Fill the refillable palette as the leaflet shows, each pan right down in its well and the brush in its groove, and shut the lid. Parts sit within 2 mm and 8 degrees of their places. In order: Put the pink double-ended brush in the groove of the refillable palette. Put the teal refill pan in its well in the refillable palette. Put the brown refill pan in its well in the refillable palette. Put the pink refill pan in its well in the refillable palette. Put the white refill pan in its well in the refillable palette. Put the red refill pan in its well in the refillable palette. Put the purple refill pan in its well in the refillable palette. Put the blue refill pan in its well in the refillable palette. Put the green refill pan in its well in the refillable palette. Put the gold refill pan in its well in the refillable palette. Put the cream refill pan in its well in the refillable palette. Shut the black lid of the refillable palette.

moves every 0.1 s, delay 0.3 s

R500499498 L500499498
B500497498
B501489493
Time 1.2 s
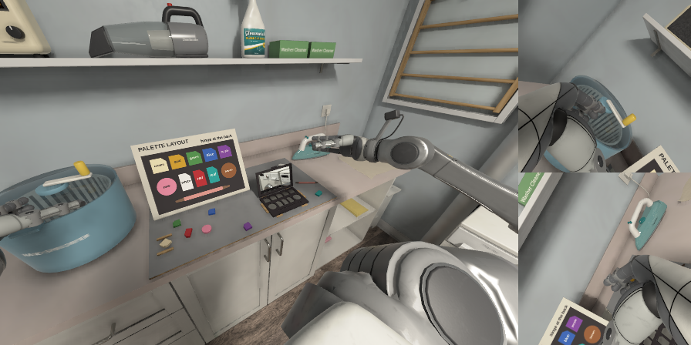C533 R545556378404510527528533590104t509490633i525612635m507613635r489613631e634568274 L393561312506520598599487496104t509510633i525388635m506387635r489387631e357546202 E453533

B503477485
B504466478
B504456471
B504447466
B505441462
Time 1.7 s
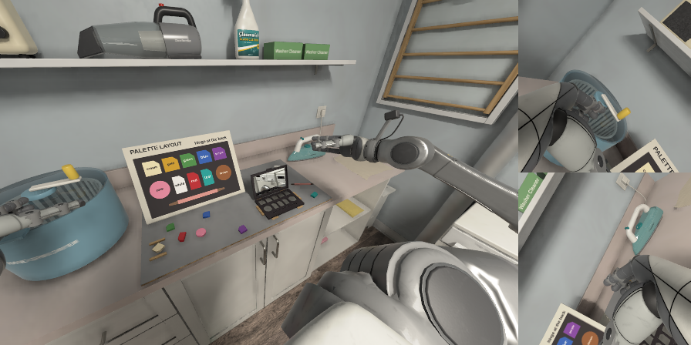C533 R545556379404510527529532590104t509490633i525612635m507613635r489613631e634568275 L393561313507520598599487496104t509510633i525388635m506387635r489387631e357546201 E453533

B506436459
B506434457
B505434457
B505437459
B505441462
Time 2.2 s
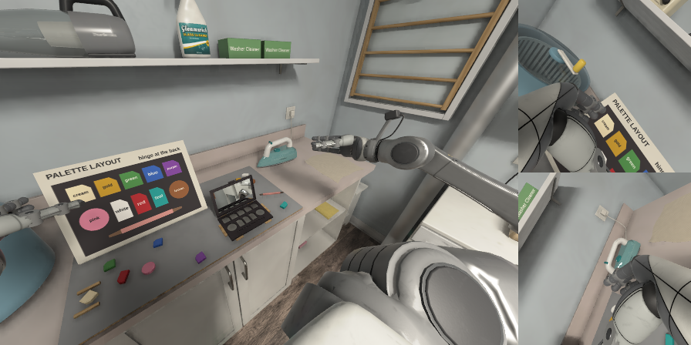C533 R545556378404510527528533590104t509490633i525612635m507613635r489613631e631568273 L393561312506520598599487496104t509510633i525388635m506387635r489387631e355546197 E453533

B505448466
B504457471
B503467478
B502478486
B501490494
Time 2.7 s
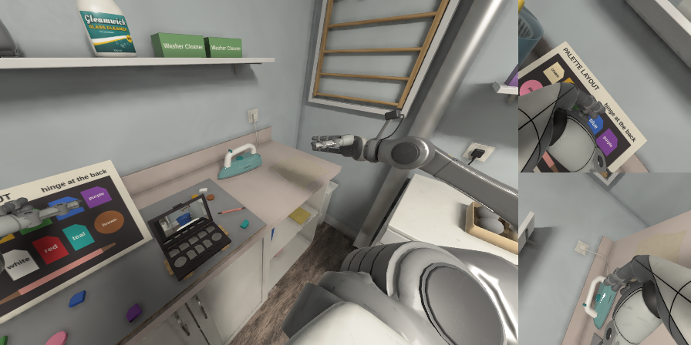C533 R545557378404510526528533590104t509490633i525612635m507613635r489613631e631568272 L392561312506521598599487496104t509510633i525388635m506387635r489387631e355546197 E453533

hold
hold
hold
hold
hold
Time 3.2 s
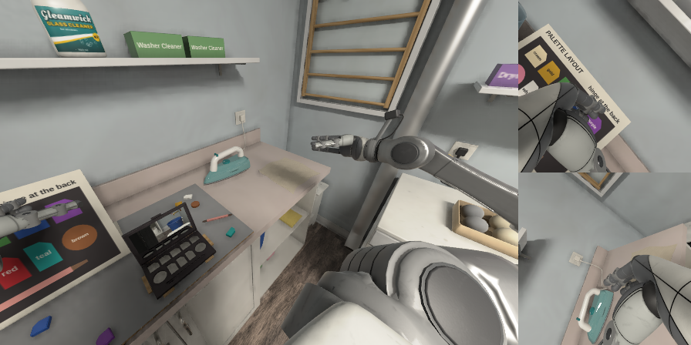C533 R544556378404510526528533590104t509490633i525612635m507613635r489613631e634567273 L392561312506520598599487496104t509510633i525388635m506387635r489387631e356546201 E453533

hold
hold
hold
hold
hold
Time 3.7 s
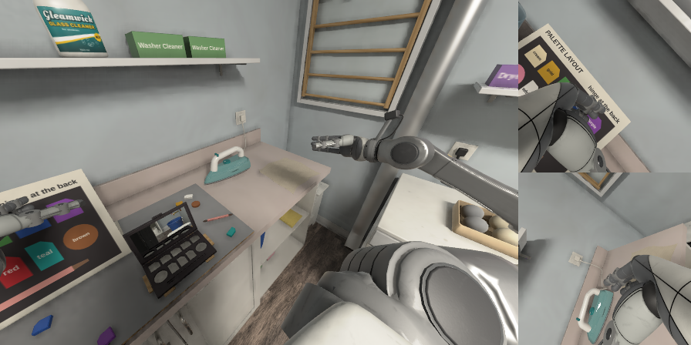C533 R545556378404510526528533590104t509490633i525612635m507613635r489613631e634568274 L393561312506521598599487496104t509510633i525388635m506387635r489387631e356546202 E453533

E506501
E526506
E558513
E593522
E622528
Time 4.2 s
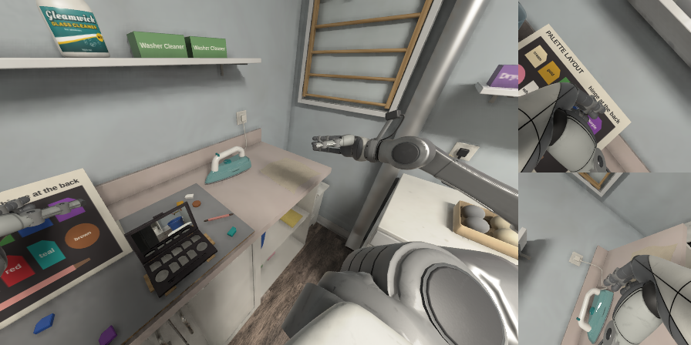C533 R546556378404510527529533590104t509490633i525612635m507613635r489613631e634568273 L393561313507521598599487495104t509510633i525388635m506387635r489387631e356546203 E453533

E640533
E645534
E634531
E610525
E575517
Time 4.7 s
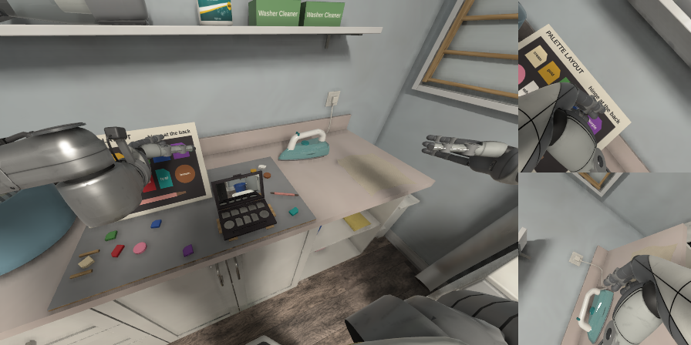C540 R616553335431510572570533563104t509490633i525612635m507613635r489613631e639565200 L451558355555521581583487446104t509510633i525388635m506387635r489387631e364543278 E483540

hold
hold
hold
hold
hold
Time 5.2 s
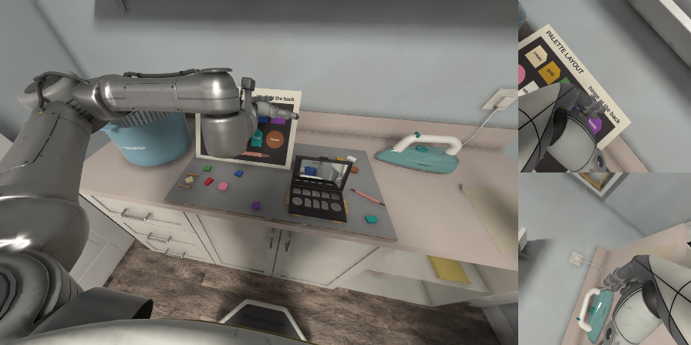C547 R652551271471510595591533524104t509490633i525612635m507613635r489613631e612563140 L515556364586521547550487414104t509510633i525388635m506387635r489387631e402541335 E511547

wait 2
Li499500500m500502500
Li497500500m499521498r499511501
Li494500500m498547484r499545493
Li493500500m500559458r500564468
Lm501543454r501555443
Li497500500m502519466r502526449
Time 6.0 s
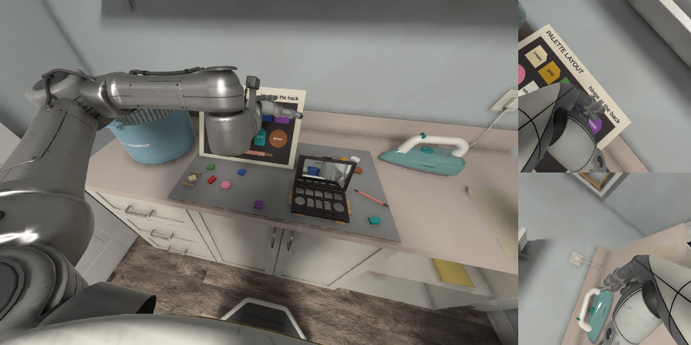C547 R652551269472510596592533523104t509490633i525612635m507613635r489613631e611563139 L516556364586521546549487414100t509510633i523387635m506400635r488393632e403541336 E511547

hold
Lm500501493
Lm500500495r500500497
Ri499500500m500498500
Ri497500500m499479498r500489501
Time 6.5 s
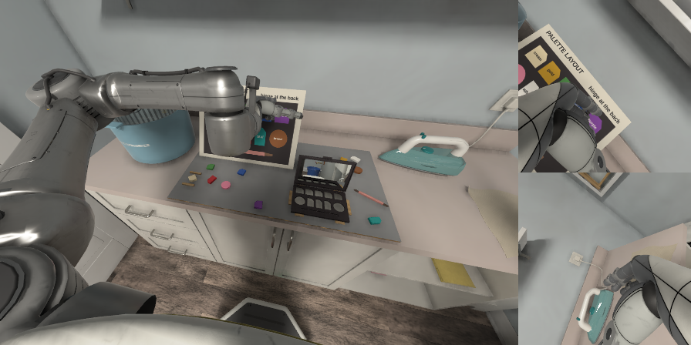C547 R652551269472510596592533523104t509490633i525612635m507613635r489613631e611563139 L516556364586521546549487414073t509510633i516388634m507453584r489457573e403541336 E511547

Ri494500500m498453484r499455493
Ri493500500m500441458r499437468
Rm501457454r500445443
Ri497500500m502481466r501474449
Rr501494475
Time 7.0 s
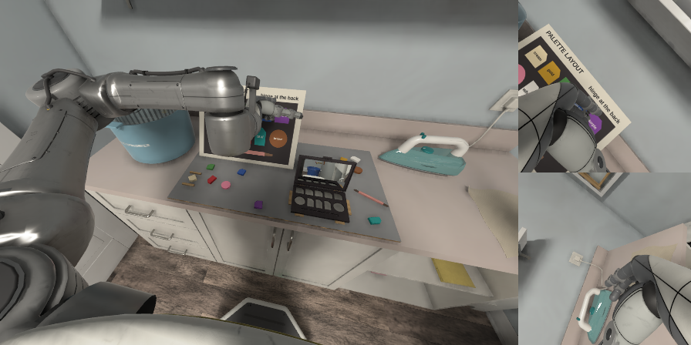C547 R652551269472510596592533523083t509490633i519612635m505566619r488569623e610562139 L516556364586521546549487414073t509510633i516388634m506453580r489457571e403541336 E511547

Rm500499493r501499493
Rm500500495r501501497
hold
Rr500501498
hold
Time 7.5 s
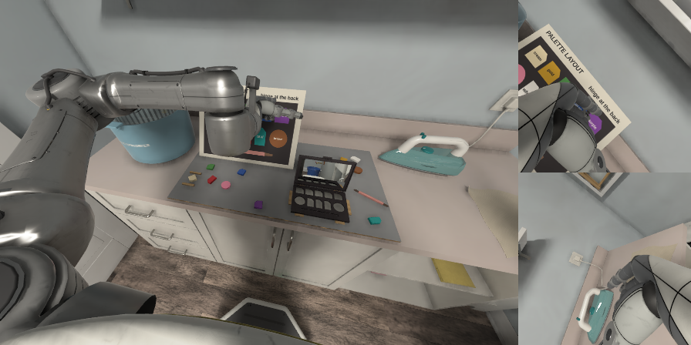C547 R652551269472510596592533523073t509490633i516612634m506547583r489542574e611562139 L516556364586521546549487414073t509510633i516388634m506453580r489457571e403541336 E511547

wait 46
R498501501
R497504504500499501500
R496507508501497502500
R495511513501496502500e511515511
R494515517501496503500e513519514
R491517522500495503500e516517516
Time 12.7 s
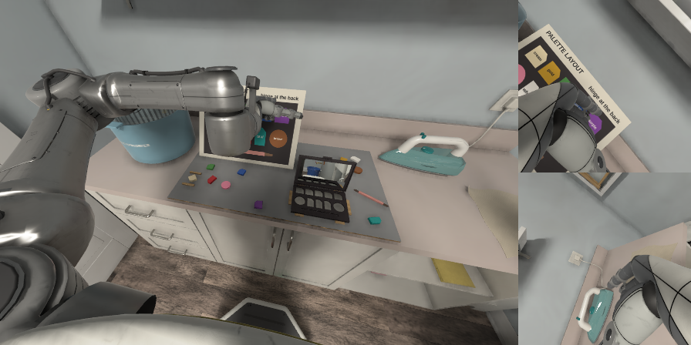C547 R652552271471510595591534524073t509490633i516612634m507547581r489544572e612564140 L516556364586521546549487414073t509510633i516388634m506453580r489457571e403541337 E511547

R488520526500493503500e518519520
R484522530500492504500e520521524
R481523534500491504500e521522527
R477523538500490503500e523521532
R472523542499488502500e525521537
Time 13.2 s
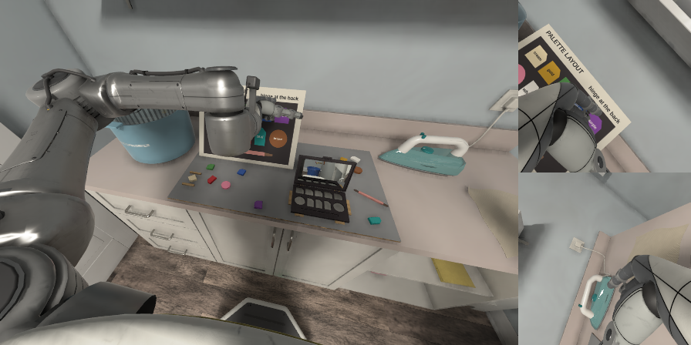C547 R648560280463507593587538532073t509490633i516612634m507547581r489544572e618572147 L516556364586521546549487414073t509510633i516388634m506453580r489457571e403541336 E511547

R468523545498487502500e526520542
R463522546498486501500e526517545
R459521547498486499500e526513548
R455519546497485497500e525509552
R453518545496485496500e524505555
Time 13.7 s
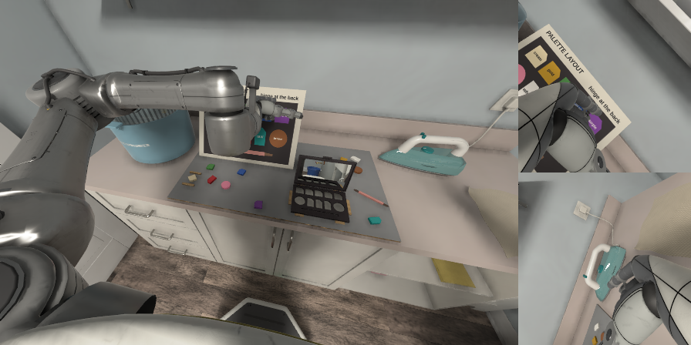C547 R633574303443504582575543550073t509490633i516612634m507547580r489544572e632586168 L516556364586521546549487414073t509510633i516388634m506453580r489457571e403541336 E511547

R451517542496485494500
R450516539496485492500
R452515536496485490500
R455514532496485488500e518485556
R459514528495486487500e517478554
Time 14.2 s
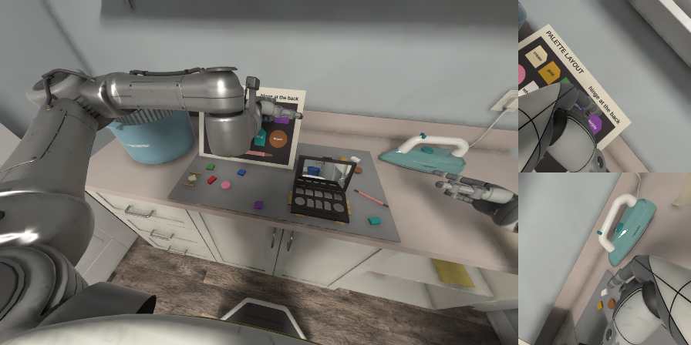C547 R612583323426511566564542565073t509490633i516612634m507547580r489544572e641589190 L516556364586521546549487414073t509510633i516388634m506453580r489457571e403541336 E511547

R464514524495488486500e514473552
R470513521496489484500e511471548
R477512518497490483500e509467544
R485512515497492482500e507466539
R493511513497493482500e505465534
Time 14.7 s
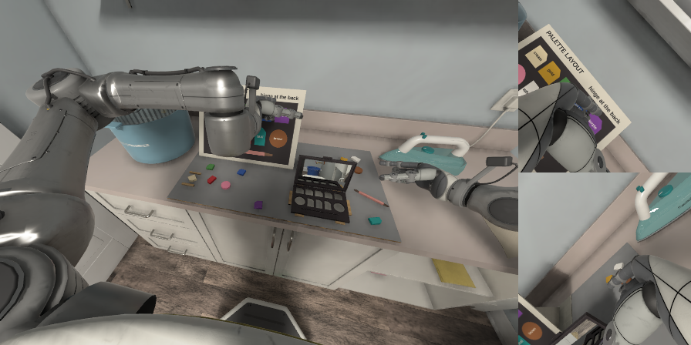C547 R590592339416530544553536577073t509490633i516612634m507547580r489544572e650581217 L516556364586521546549487414073t509510633i516388634m506453580r489457571e403540336 E511547

R500509511497495482500e502465531
R505507510497496482500e501465527
R510505509498497483500e500467522
R515502507498498484500e500467516
R519500505498500484500e499470513
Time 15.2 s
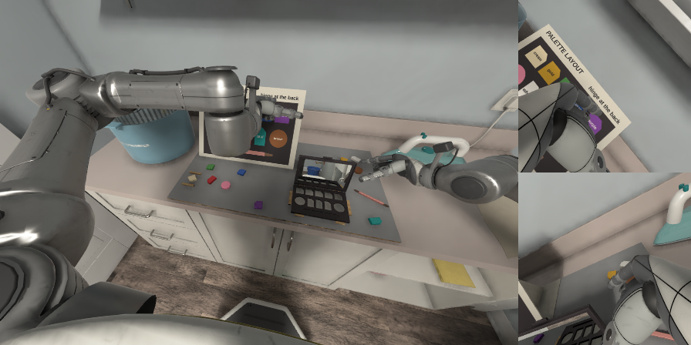C547 R583600346423557531551524583073t509490633i516612634m507547580r489544572e653564235 L516556363586521546549487414073t509510633i516388634m506453580r489457571e403540336 E511547

R521498505499500485500e498472510 Le500500500
R522498504499501487500e498474507
R522497503499501488500e498478505
R521495502499502489500e498480504
R520495500500502490500e498482502
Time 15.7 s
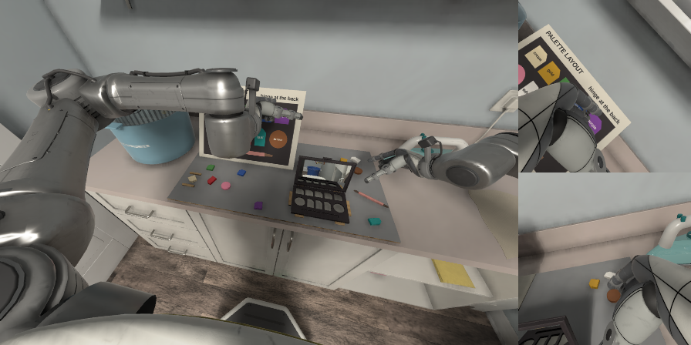C547 R593603350441576527554512583073t509490633i516612634m507547580r489544572e653548242 L516556363586520546549487414073t509510633i516388634m506453580r489457571e403541336 E511547

R518495499500502492500e498486501
R515495499500501494500e498489501
R513495500499501495500e499491501
R509497500499501496500e499495503
R505497499500501497500e499497503
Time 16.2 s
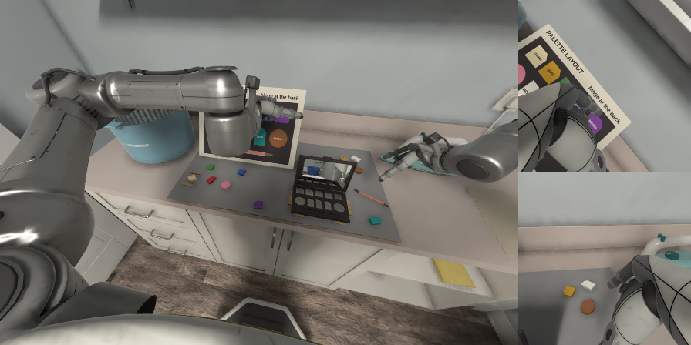C547 R604601352456586527557503582073t509490633i516612634m507547580r489544572e652537242 L516556363586521546549487414073t509510633i516388634m506453580r489457571e403540336 E511547

R501498499
hold
R499499499
hold
hold
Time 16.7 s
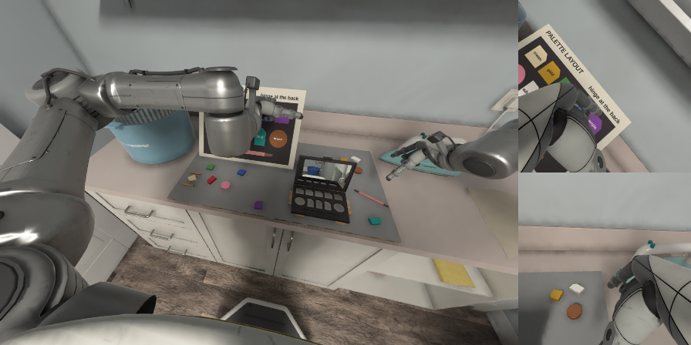C547 R609601352462588528559500581073t509490633i516612634m507547580r489544572e651534241 L516556363586521546549487414073t509510633i516388634m506453580r489457571e403540336 E511547

hold
hold
R498498498
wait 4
Rt501504501i500494501 L496506500498499502500t501496501i500506501
Rt501508501i500490501 L493515501496498506500t501492501i500510501
Rt502510501i500488501 L487527502493496510500t502490501i500512501
Rt502511500i500490500 L480537503490494514500t502489500i500511500
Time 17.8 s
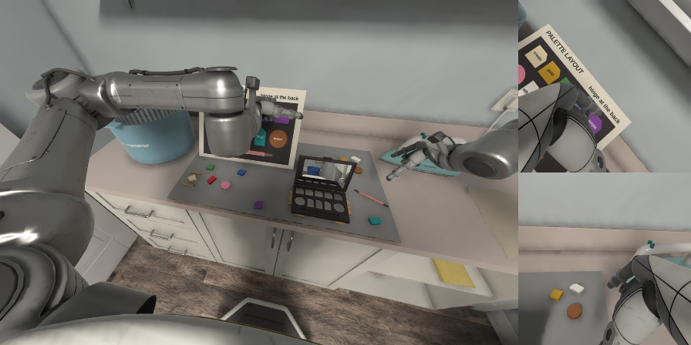C547 R609600351462588528559500581073t509490633i516612634m507547580r489544572e651534241 L516556363586521546549487414073t509510633i516388634m506453580r489457571e403540336 E511547

Rt502509499i500490497 L469546504487491518500t502491499i500510497
Rt502509497i500489494 L460549504485489521500t502491497i500510494
R498498499t502509494i500490491 L452547503484487521500t502491494i500510491
Rt502510491i500490491 L447542501485486521500t502490491i500510491
Rt502510491i500491494 L443536499485485521500t502490491i500510494
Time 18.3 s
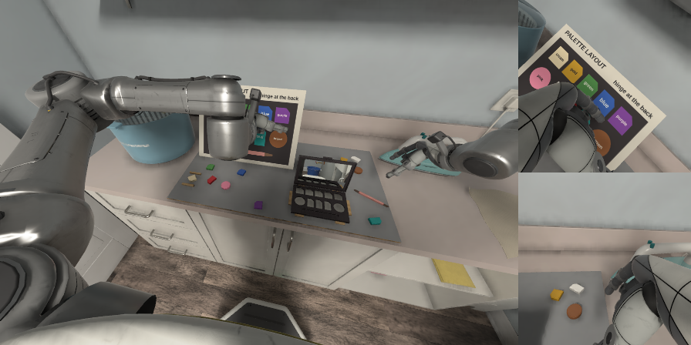C547 R609600351462588528559500581051t511504634i516595635m507547580r489544572e651534241 L508572365576543549559486420050t511496634i516405635m506453580r489457571e402542335 E511547

Rt502510494i500496497 L440531497486483520500t502490494i500504497
Rt500502497i500497499 L443523495487484517500t500498497i500503499e489494493
Rt500500499 L450516494489485515500t500500499e494483495
R499499499 L463509494492489511500e497477496
Rt500502500 L475504496495492507500t500498500e501480498
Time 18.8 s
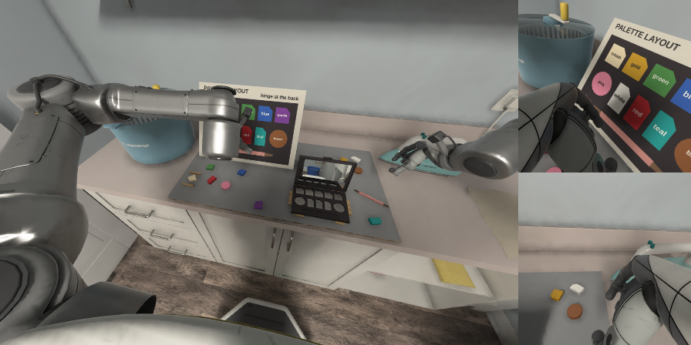C547 R609600351462588528559500581028t514519623i517580624m507547580r489544572e652534241 L480595366542577547580492441027t514481623i517420624m506453580r489457571e396542332 E511547

Rt501504500 L487501498497496504500t501496500e500489499
Rt500502500i501497499m500500499r500500499 Lt500498500i500503499m500500499
Ri500499500m500500499r500500499 Li500501500m500499500
Rt500501500r500499500 L499499499t500499500
Rm500500501r500500501 Li500499501
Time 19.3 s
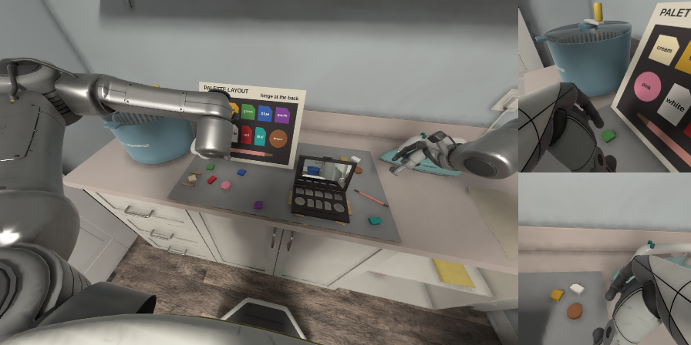C547 R609600351462588528559500581026t515521622i517579623m507547580r489544572e651534241 L462600364521588543590500456026t515479622i517421623m506453580r489457571e393534330 E511547

Ri500501500m500500501
L499499498m500501500
L498499498
hold
hold
hold
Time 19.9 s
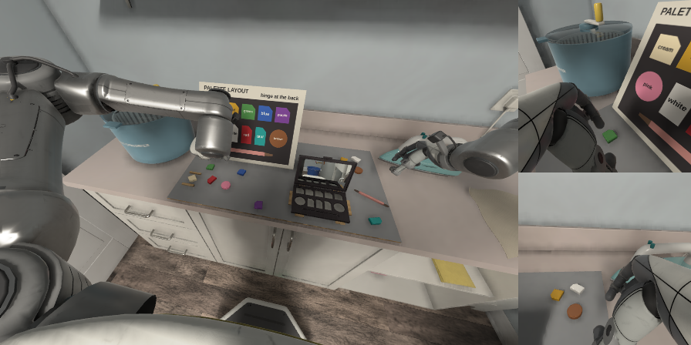C547 R609600351462588528559500581023t515523622i517578623m507547581r489543572e652534241 L462600363520588542590500456023t515477622i517422624m506453580r489457571e394534330 E511547

R498505495t500503500i500497500
R496513490500501499500t501505500i501495500
R493524482
R490533476499502499500t501505500i501495500
R489538472499502499500t501505500i500496500
R489537473499502499500t501505500i500496500
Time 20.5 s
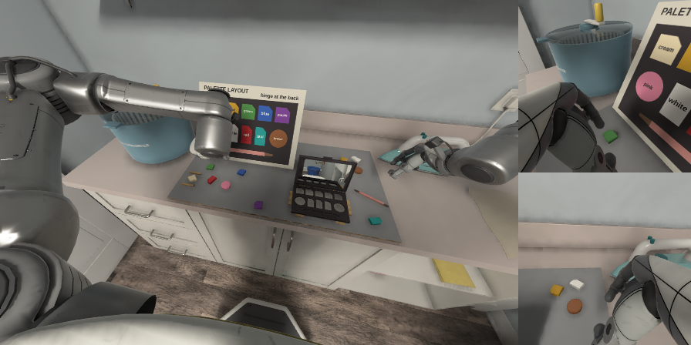C547 R608605348463588528559500581017t516527622i518574623m507547581r489544572e652535240 L461600363520588542590500456023t515477622i517422624m507453580r489457571e393533329 E511547

R491529479499502499500t500503499i500497499m500500499r500500499
R494519486t500501500i500499500
R497509492t500501500i500499500
R498503496t500504499i500497499m500500498r500500498
Rt500501500i500500501m500500501r500500501
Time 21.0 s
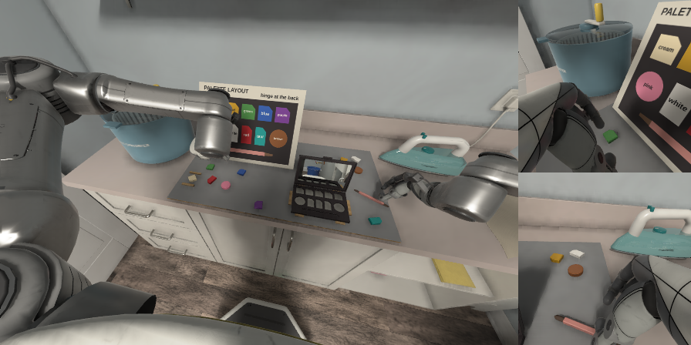C547 R604621337464589528562500579010t517532622i518570623m507547580r489544571e653540239 L461600363520588542590500456023t515477622i517422624m507453580r489457571e393534330 E511547

Rt500499500i500500501r500500501
R499499500
R496501501
R494503502501501500500
R491507504
R489509505500501500500
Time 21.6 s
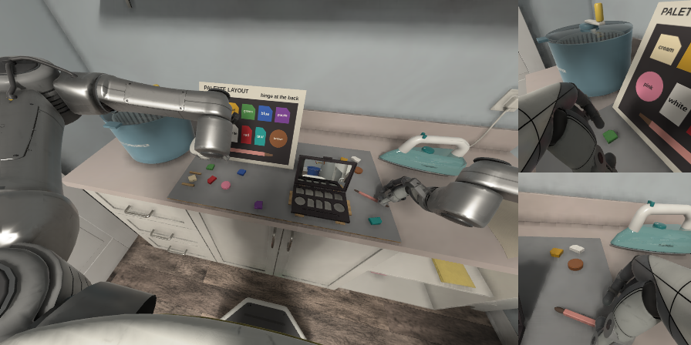C547 R604623336465589528562500579009t517533622i518570624m507547580r489544571e653541239 L461600363520588542590500456023t515477622i517422624m507453580r489457571e393534330 E511547

R490509504500501500500
R494508503e498505512
R497507501e498505510
R498506501
R498506499
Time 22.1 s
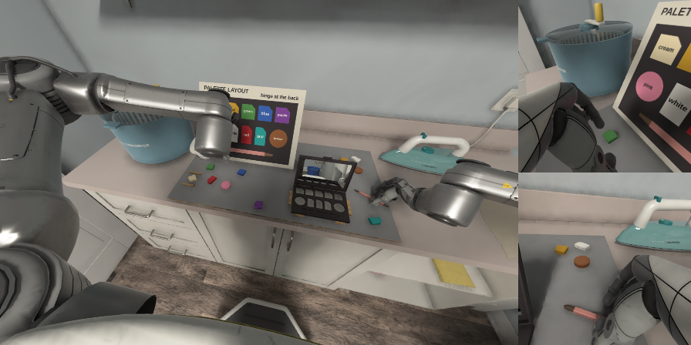C547 R600627338465589528563500578009t517532622i518570624m507547580r489544572e652546243 L461600363520588542590500456023t515477622i517422624m507453580r489457571e393534330 E511547

R498504499
R497504499
Rt500501500i500498500m500500499r500500499
R498504499t500504500i500495499m500500497r500500497
Rm500500496
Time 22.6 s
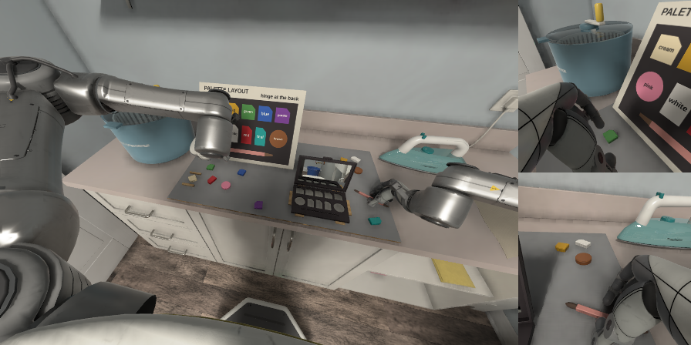C547 R599630340465589529563499578009t517533622i518569623m507547580r489544572e652547246 L462600363521588542590500456023t515477622i517422624m507453580r489457571e394534330 E511547

R498503499r500500497
R498499500t500503500m500500497r500500497
R499495500t500503500i500498500m500500497r500500497
R499494500t500503500i500498500m500500497r500500497
Rt500503500i500497500m500500497r500501497
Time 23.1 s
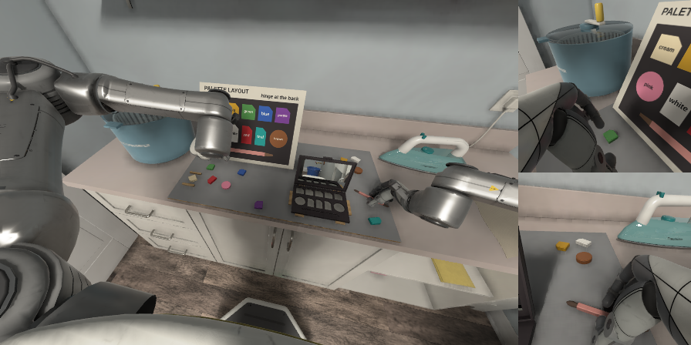C547 R599630339465589529563500578005t517535621i519565622m507547576r489544568e652547246 L462600363521588542590500456023t515477622i517422624m507453580r489457571e394534330 E511547

Rt500503500m500500497r500501497
Rt500500501i500500501m500500507r500500507
Rt500502501i500497501r500499508
Rt500503501i500497501
Ri500496501m500501503
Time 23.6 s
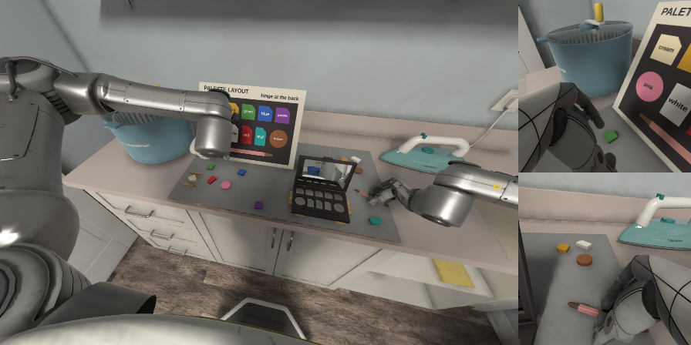C547 R599628339465589529563500578000t518539621i519562622m507547572r489545563e652546245 L461600363521588542590500456023t515477622i517422624m507453580r489457571e393534330 E511547

Rt500499500i501495500
R499496498t500501500i500499500
R498494497t501505499i501497498m500500499r500500498
R496490495t501507498i501497497m500500496r500500497
R494487491t501505498i501496498r500500497
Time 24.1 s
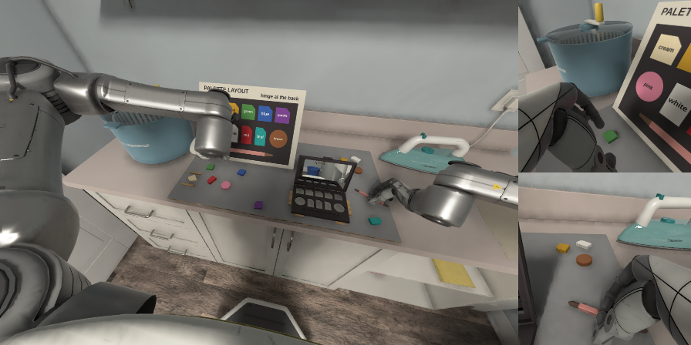C547 R599628339465589529563500578000t518540623i519558624m507547580r489543572e652546245 L461600363520588542590500456023t515477622i517422624m507453580r489457571e393534330 E511547

R491486486t500503499m500500496r500500497
R489487483i500496499m500500497r500500497
R489490485r500501497
R492492489
R495496494
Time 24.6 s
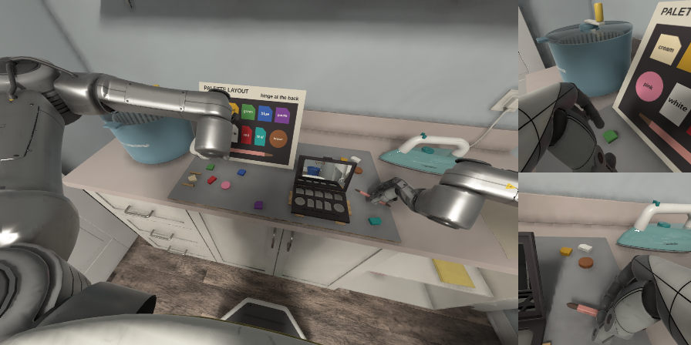C547 R596623335465589529563500578000t518541623i520559624m507547576r489544568e652544243 L461600363520588542590500456023t515477622i517422624m507453580r489457571e393534330 E511547

R497498497
hold
R499499499
R499499499
R494499498500498500500
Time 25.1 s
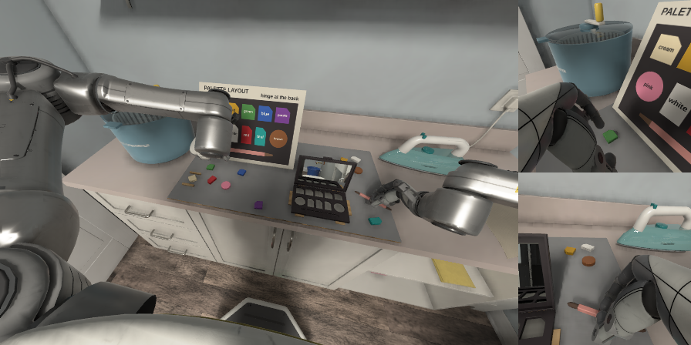C547 R593621331465589529563500577000t518541623i519559624m507547574r489544565e653542241 L461600363520588542590500456023t515477622i517422624m507453580r489457571e393534330 E511547

R486498496500496500500
R475498494500493500500
R465498492500491500500
R455498490500488500500
R448499489500486500500e494513528
R445499488500485500500e492515533
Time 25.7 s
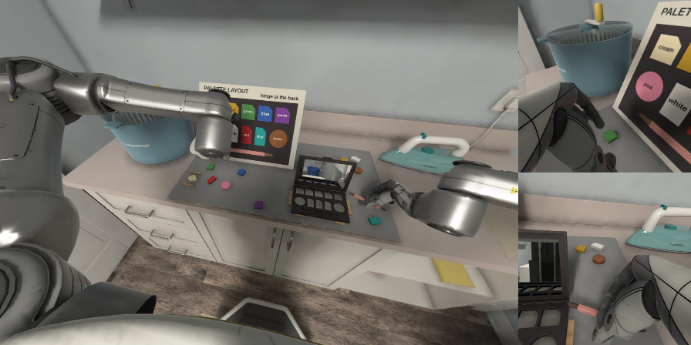C547 R586620330463589526558500582000t518541623i519559624m507547574r489544565e652543243 L461600363520588542590500456023t515477622i517422624m507453580r489457571e393534330 E511547

R446500488500485500500e490514535
R452501489500486500500e489515532
R460503490500488500500
R471504492500492500500
R482503495500495500500
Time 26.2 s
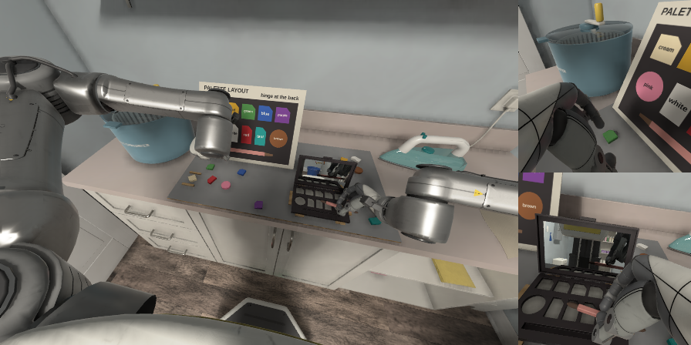C547 R560620324458589517536500593000t518541623i519559624m507547574r489544565e649549257 L462600363520588542590500456023t515477622i517422624m507453580r489457571e394533330 E511547

R491504497
R496505499500499501500
R498507500
R498508500
R498507500
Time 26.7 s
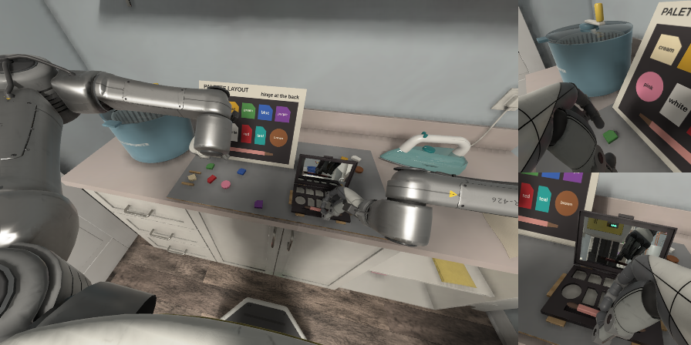C547 R549621321457589512526500597000t518541623i519559624m507547574r489544565e645554266 L462599363521588542590500456023t515477622i517422624m507453580r489457571e393533329 E511547

R499505500
R499503499
hold
hold
R500501500491500501500t500504498i501495497m500501499
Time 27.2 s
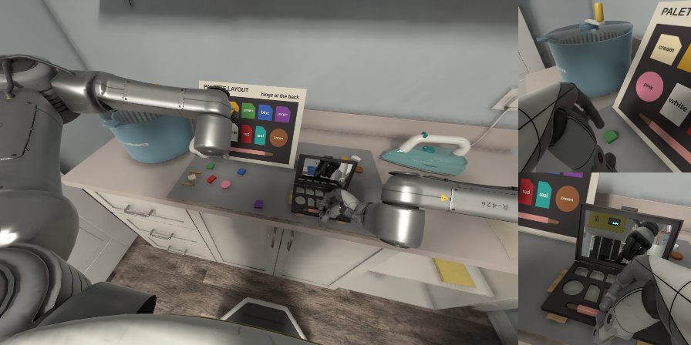C547 R549625322456589512526500597000t518541623i519559624m507547574r489544565e645557267 L462599363521588542590500456023t515477622i517422624m507453580r489457571e393533329 E511547

R499500501483500503500t500505498m500501498r500501499
R499500502484500503500i501494497m500501497r500501498
R500500503491499502500t500505499m500500497
R501501503t500505499r500500498
R501501502t500505499
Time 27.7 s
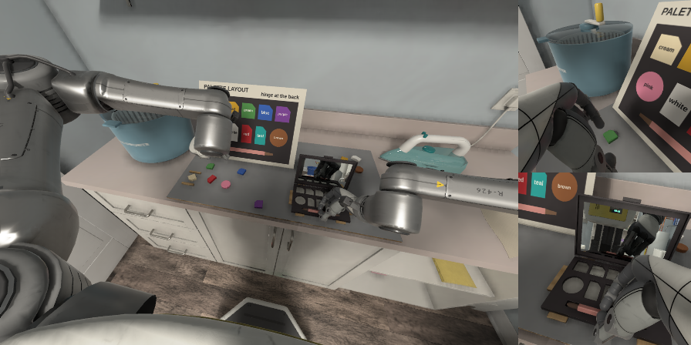C547 R548625322454589497526516595000t518542622i519560624m507548572r489545564e644554269 L462599363520588542590500456023t515477622i517422624m507453580r489457571e394533329 E511547

R500501499504500499500t500504499i500496498m500500501
R499501498509501498500t500504498m500500502r500500501
R499501496512501497500t500505498r500500502
R499501496512500498500t500505498m500500502
R499501497508500499500
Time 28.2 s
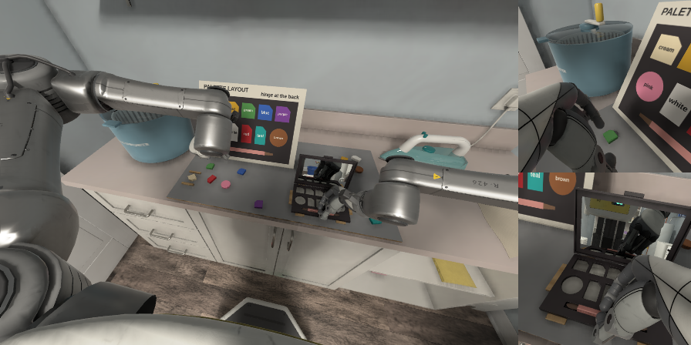C547 R549626323454589497525516596000t518541623i519558624m507548571r489545562e644553269 L462599363521588542590500456023t515477622i517422624m507453580r489457571e393533329 E511547

Rt500505498i501496498
Rt500505498i501495498m500500499
Rt500506498r500500499
Rt500505498i500496498
Rt500502500i500499500
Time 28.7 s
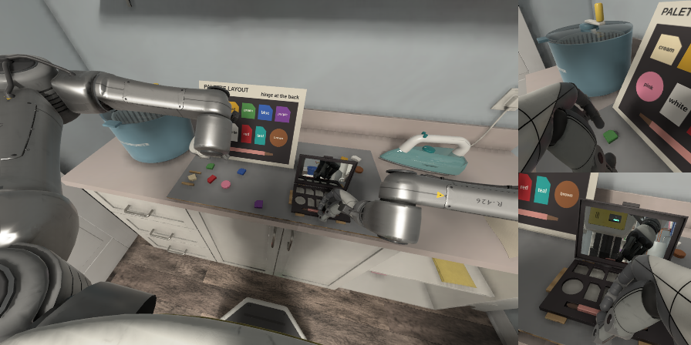C547 R549626323456589510526502597000t518541623i519559624m507548573r489545564e645558268 L462599363521588542590500456023t515477622i517422624m507453580r489457571e393533329 E511547

Rt500499500i500501500m500500501r500500501
Rr500500501
Rt500498500i500502500
hold
Rt499495500i499504500
Rt499493501i499508501m500500502r500499502
Rt499492501i499508501m500499504r500499504
Rt499493501i499507501m500498504r500499505
